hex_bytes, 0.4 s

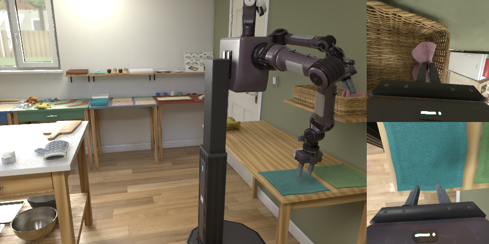R 580 585 1182, -3 99 15, 98 0 20, 42. L 872 221 1393, 35 86 -38, 18 -46 -87, 8. Base. Camera 676, 0 27 96, 100 0 0

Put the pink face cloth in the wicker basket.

8008008008008008009E080E6157C87827FE7DEF24800800800
